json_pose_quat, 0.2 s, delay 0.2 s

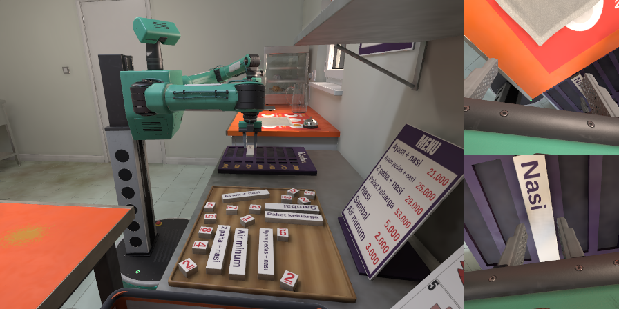R 490 -14 59, 0 0 -100, 99 -13 0, 40. L 520 242 254, 0 -1 -100, 56 -83 0, 110. Base. Camera 376 -1247 424, 2 95 -32, 100 -2 -2
{"right": {"position": [0.490, -0.014, 0.059], "rotation": [0.003, 0.751, 0.660, 0.000], "gripper": 0.040}, "left": {"position": [0.520, 0.242, 0.254], "rotation": [0.002, 0.956, 0.293, -0.003], "gripper": 0.110}, "base": [0.000, 0.000, 0.000]}

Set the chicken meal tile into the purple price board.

{"right": {"position": [0.481, -0.085, 0.072], "rotation": [0.002, 0.804, 0.594, -0.001], "gripper": 0.047}}
